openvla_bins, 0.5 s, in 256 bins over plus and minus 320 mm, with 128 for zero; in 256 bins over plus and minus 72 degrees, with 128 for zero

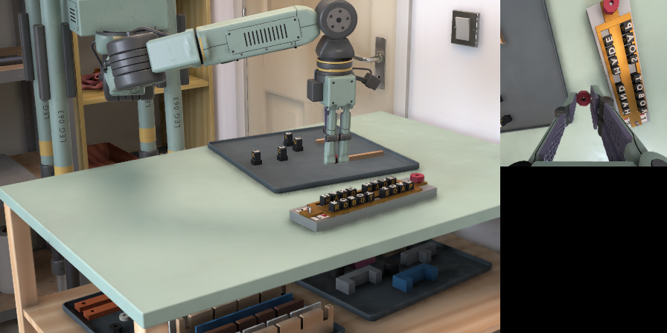R 153 -29 1535, 2 95 32, 25 30 -92, 23. Base. Camera 534, -2 -95 -31

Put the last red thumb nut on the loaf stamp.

120 137 105 126 41 99 25 128 128 128
